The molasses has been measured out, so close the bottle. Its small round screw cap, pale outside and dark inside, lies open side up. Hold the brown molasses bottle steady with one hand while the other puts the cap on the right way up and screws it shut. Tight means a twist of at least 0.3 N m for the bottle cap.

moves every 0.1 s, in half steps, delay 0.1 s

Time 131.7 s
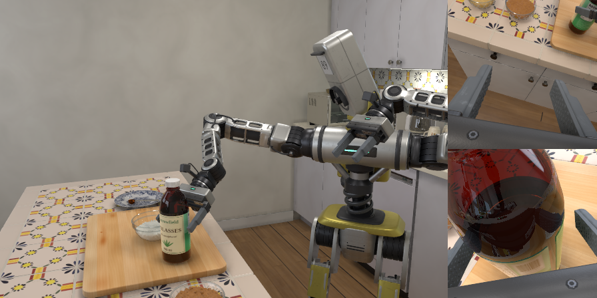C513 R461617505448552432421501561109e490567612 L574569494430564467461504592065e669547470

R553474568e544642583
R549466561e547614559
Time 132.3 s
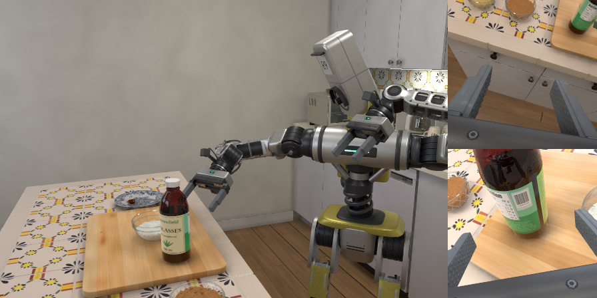C513 R474609522448552432421501561109e501597630 L574568495430564467461504592065e669547470

hold
hold
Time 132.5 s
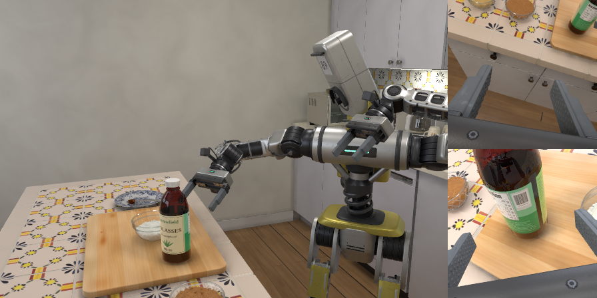C513 R474609522448552432421501561109e501597630 L574568494430564467461504592065e669547470

hold
R500502500
R500504500
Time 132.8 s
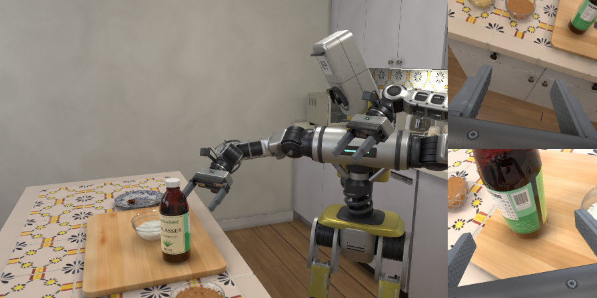C513 R474609522448552432421501561109e500597630 L574568495430564467461504592065e669547470

hold
hold
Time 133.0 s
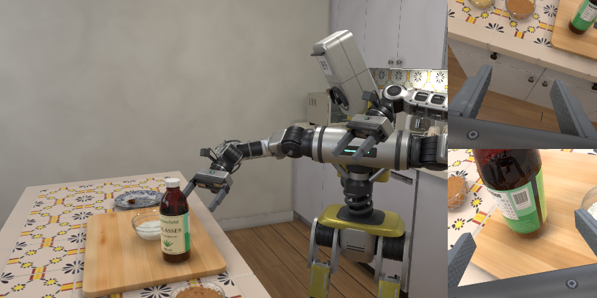C513 R474610522448552432421501561109e501597630 L574568495430564467461504592065e669547470

hold
hold
